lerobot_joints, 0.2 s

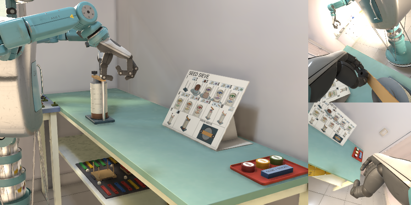R joints 77 95 -54 127 81 -71 35, 411 -401 1099, 0 0 -100, 100 0 0, 21, tips 16 21 106, 17 72 107, 6 44 74. L joints 101 73 -94 90 127 -80 -78, 439 362 1022, 1 0 -100, 3 100 0, 24, tips 14 -28 124, 23 -68 126, 6 -66 126. Torso joints 313. Base. Camera 251 -1492 1273, 24 95 -21, 97 -24 0
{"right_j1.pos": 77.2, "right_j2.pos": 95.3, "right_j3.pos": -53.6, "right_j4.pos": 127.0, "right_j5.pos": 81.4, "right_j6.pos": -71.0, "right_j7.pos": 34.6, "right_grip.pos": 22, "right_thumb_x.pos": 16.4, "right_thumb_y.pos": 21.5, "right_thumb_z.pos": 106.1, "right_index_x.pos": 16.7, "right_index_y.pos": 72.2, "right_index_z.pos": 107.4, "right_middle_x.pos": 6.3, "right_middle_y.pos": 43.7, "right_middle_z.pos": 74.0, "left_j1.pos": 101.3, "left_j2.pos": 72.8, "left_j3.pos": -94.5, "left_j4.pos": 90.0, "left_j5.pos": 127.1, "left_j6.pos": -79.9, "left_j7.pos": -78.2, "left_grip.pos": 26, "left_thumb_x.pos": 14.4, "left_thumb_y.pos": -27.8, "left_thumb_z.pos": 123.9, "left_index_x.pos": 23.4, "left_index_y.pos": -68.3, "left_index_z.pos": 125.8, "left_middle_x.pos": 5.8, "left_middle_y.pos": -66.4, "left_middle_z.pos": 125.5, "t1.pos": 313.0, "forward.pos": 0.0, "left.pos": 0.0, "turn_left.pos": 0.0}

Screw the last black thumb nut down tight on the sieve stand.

{"right_j1.pos": 77.3, "right_j2.pos": 95.5, "right_j3.pos": -53.6, "right_j4.pos": 127.2, "right_j5.pos": 81.5, "right_j6.pos": -71.0, "right_j7.pos": 34.6, "right_grip.pos": 23, "right_thumb_x.pos": 16.0, "right_thumb_y.pos": 20.9, "right_thumb_z.pos": 106.9, "right_index_x.pos": 16.0, "right_index_y.pos": 72.3, "right_index_z.pos": 107.3, "right_middle_x.pos": 6.3, "right_middle_y.pos": 43.7, "right_middle_z.pos": 74.1, "left_j1.pos": 99.6, "left_j2.pos": 64.8, "left_j3.pos": -92.7, "left_j4.pos": 81.0, "left_j5.pos": 127.8, "left_j6.pos": -94.4, "left_j7.pos": -96.7, "left_grip.pos": 10, "left_thumb_x.pos": 16.1, "left_thumb_y.pos": -38.4, "left_thumb_z.pos": 121.1, "left_index_x.pos": 22.5, "left_index_y.pos": -61.0, "left_index_z.pos": 124.2, "left_middle_x.pos": 5.7, "left_middle_y.pos": -58.3, "left_middle_z.pos": 123.4, "t1.pos": 313.0, "forward.pos": 0.1, "left.pos": 0.1, "turn_left.pos": 0.0}
